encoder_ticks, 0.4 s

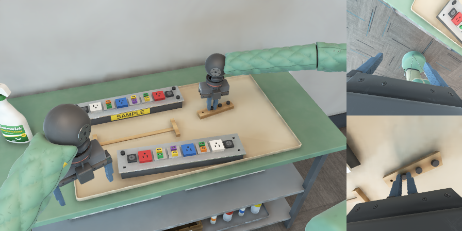R joints 114 45 -120 97 105 -76 68, 821 -276 40, 0 0 -100, -38 -93 0, 14. L joints 119 68 -84 122 -62 111 -120, 544 345 313, 0 0 -100, 0 -100 0, 110. Torso joints 446. Camera 52 432 1004, 59 -40 -70, -55 -83 1
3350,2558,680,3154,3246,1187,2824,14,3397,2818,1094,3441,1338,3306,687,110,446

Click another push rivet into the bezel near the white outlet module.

3375,2557,679,3154,3264,1171,2820,0,3398,2818,1094,3441,1339,3306,687,110,445
